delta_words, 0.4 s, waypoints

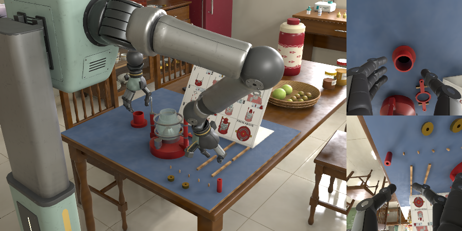R 120 730 1146, 28 90 33, -75 -1 66, 33, tips 0 -26 145, 23 101 130, 0 24 146, -23 99 132. L -184 751 1637, 0 100 -1, 83 1 56, 72, tips 0 46 145, 23 -44 146, 0 -45 147, -23 -44 146. Base. Camera 863, -1 44 90, 100 3 0

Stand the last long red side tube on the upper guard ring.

R right 18 down 29 near 38 cw 15 open 1t500500500i500501499m500501500r500504496 L right 0 open 1t500501500i500499500m500500500r500499500 B500500500
